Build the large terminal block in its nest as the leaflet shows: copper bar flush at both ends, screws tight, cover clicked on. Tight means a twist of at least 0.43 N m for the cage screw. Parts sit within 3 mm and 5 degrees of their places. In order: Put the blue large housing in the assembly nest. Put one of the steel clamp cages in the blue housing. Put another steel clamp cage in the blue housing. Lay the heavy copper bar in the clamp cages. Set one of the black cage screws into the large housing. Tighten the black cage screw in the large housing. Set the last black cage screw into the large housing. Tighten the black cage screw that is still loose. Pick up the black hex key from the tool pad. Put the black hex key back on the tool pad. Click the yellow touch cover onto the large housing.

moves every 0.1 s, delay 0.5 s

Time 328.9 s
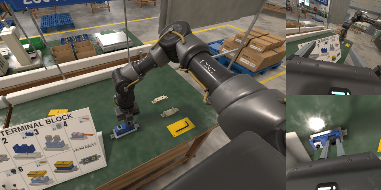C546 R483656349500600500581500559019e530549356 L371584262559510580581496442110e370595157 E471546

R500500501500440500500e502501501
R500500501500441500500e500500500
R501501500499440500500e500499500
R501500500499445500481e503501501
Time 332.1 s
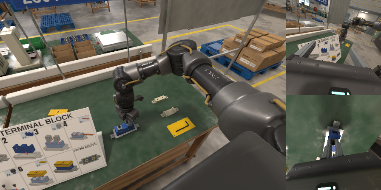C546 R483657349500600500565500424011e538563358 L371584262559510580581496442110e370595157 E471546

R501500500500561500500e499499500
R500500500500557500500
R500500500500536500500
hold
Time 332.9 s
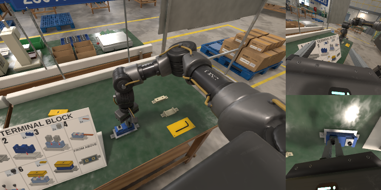C546 R483657349500600500420500440011e538565357 L371585262559510580581496442110e370595157 E471546

hold
hold
hold
hold
hold
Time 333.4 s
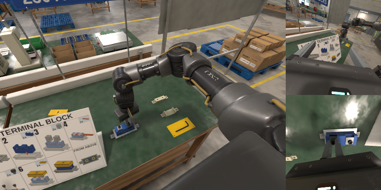C546 R483657349500600500419500441016e538565357 L371585262559510580581496442110e370595157 E471546

hold
R503489500e504489502 L512503508495498498460
R507478502500496500500e506476504 L525507517489496495460
R519475505500479500500e518469505 L539511526484493493460
R531480507499461500500e528471506 L548514532479492491460
R541485510499451500500 L554515535477491490460
R547491512500449500500 L554516535477491490460
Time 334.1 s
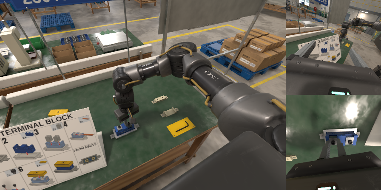C546 R484655349500600500419500441021e539563358 L373585264558511581582493443110e371596158 E471546

R542496511500453500500 L549514532479491491460
R533501508500458500500 L543512527481492492473e477493552
R526503506500465499500 L536511522484493493500e485503558
R518503505500475499500 L526508516488495495500e492505550
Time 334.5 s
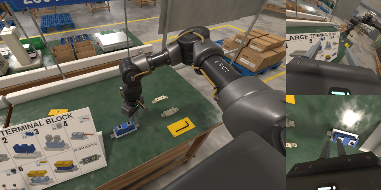C546 R495646352500600500457500410021e550551360 L392591277551528581585468457065e368598165 E471546

R512503503500483500500 L519505512492497497500e490491532
R510502502500486500500 L517504510493498497500e483470518
R510502502500487500500 L516504509493498497500e480456514
R510502502500487500500 L514504508493497497500e483456516
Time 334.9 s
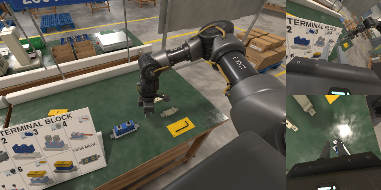C546 R509646356499600500513500401021e562549360 L409596288547543577584451477024e360595180 E471546

R510503502500487500500 L514505509493497497500e487466520
R511503503500486500500 L520506513491496496500e493476538
R513503504500484500500 L536510522485494493500e504487575
R513504504500485500500 L550514531479492491500e516492602
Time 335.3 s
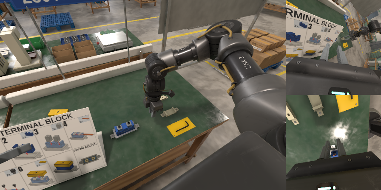C546 R515647357500600500541500409021e569549359 L419598294546551573581443488024e353586198 E471546

R508503503500492500500 L556515535476491490500
L555514534477491491500
L553513530478491491500
L547511525480491491500
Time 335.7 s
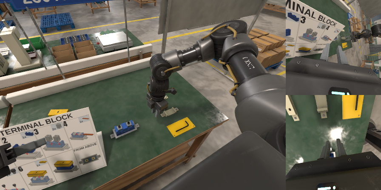C546 R520648359500600500560500420021e573549359 L429601300545558568577436503024e351575217 E471546

L534508518485494494500
L522505512491496496500
R500500500 L510502506496498498500
hold
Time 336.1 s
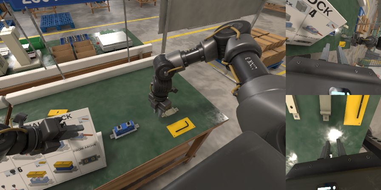C546 R522649358500600500565500424021e574549358 L453608314547572551565433536024e366572256 E471546

hold
hold
hold
hold
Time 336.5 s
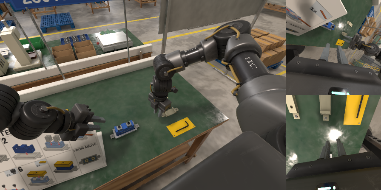C546 R522649359500600500565500424021e574549358 L463611320548577542558436550024e376572268 E471546

B500500492
B500500476
L501500500 B500500458
R503500500 B500500446
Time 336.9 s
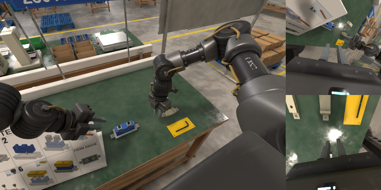C546 R522649359500600500565500424021e575549358 L463611320549576542558436550024e376572269 E471546

L504500501 B500500440
R502500500 B500500441
B500500450
B500500466
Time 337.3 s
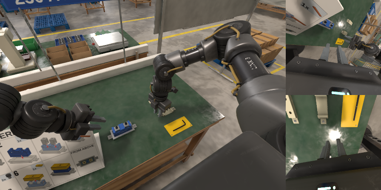C546 R523649359500600500565500424021e575549358 L464611320549576542558435550024e377572269 E471546

B500500485
R497500500 L497500498
R497500500 L497500499
hold
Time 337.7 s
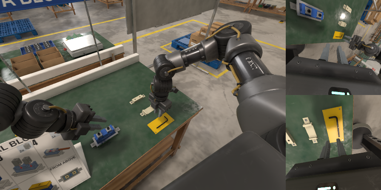C546 R522649359500600500565500424021e574549358 L464611320548577542558436550024e375572269 E471546

hold
hold
R500508500
R500516500
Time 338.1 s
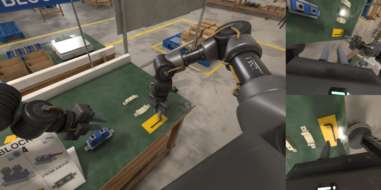C546 R522649359500600500565500424021e575549358 L463611320549576542558436550024e376572269 E471546

R500523500
R500524500
R500521500
R500515500
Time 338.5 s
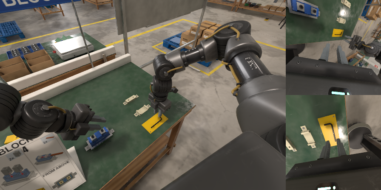C546 R522650359500600500565500424021e574550358 L463611320548577542558436550024e375572269 E471546

R500507500
hold
hold
R502509500500499500500
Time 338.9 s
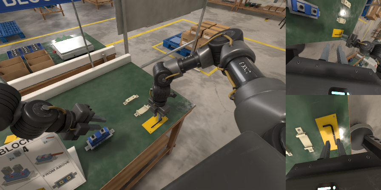C546 R522660359500600500565500424021e573556358 L463611320549577542558436550024e376572268 E471546

R504519499
R504522499
R502518499
R500512500
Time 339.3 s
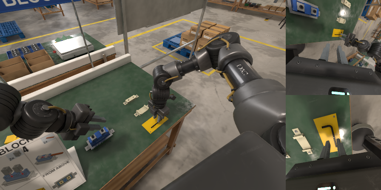C546 R522662359500600500565500424021e572558359 L463611320549576542558436550024e376572269 E471546

R499506500
hold
hold
R500500500500500501478
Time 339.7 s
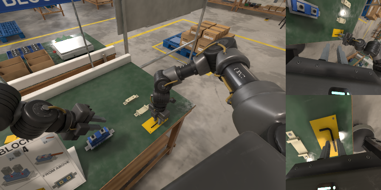C546 R523670359500600500566500425021e572563358 L463611320549577542558436550024e376572268 E471546

hold
hold
R500500500
Re496496501
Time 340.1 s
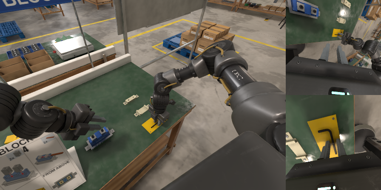C546 R523672359500600500566500425021e571564358 L463611320549576542558436550024e376572269 E471546

hold
hold
hold
R498487499501500500500
